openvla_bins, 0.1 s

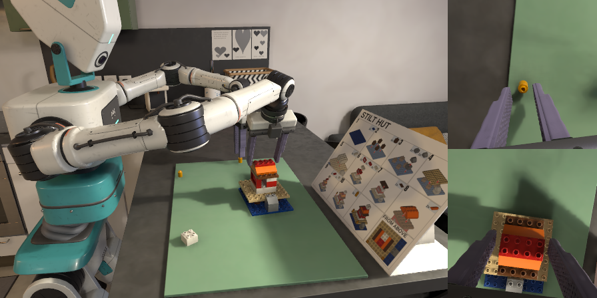R 120 31 937, -6 73 68, 98 -9 19, 76. L 63 13 1222, 2 93 38, 36 34 -87, 31. Base. Camera 1415, -2 -93 -37

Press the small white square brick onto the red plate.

128 125 127 128 128 127 150 128 128 128 128 128 128 63 128 128 128
